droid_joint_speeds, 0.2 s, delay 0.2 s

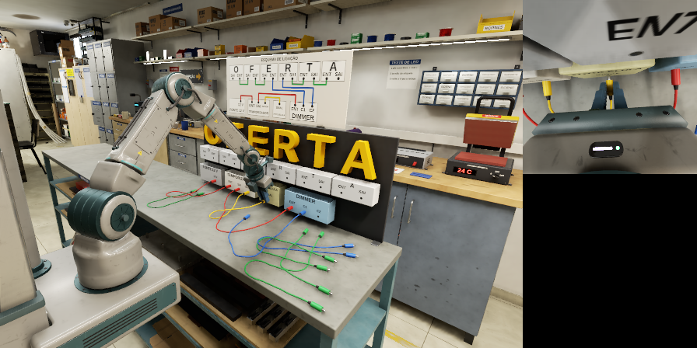R joints -19 40 -22 99 34 20 -23, 684 22 915, 44 -2 -90, -3 -100 0, 11. Torso joints 519. Base. Camera -177 -680 1363, 73 61 -29, 65 -76 2

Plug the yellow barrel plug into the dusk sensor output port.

[0.01, 0.06, -0.02, -0.11, -0.01, 0.06, 0.03, 1.00, 0.000, -0.002, 0.000, 0.00]
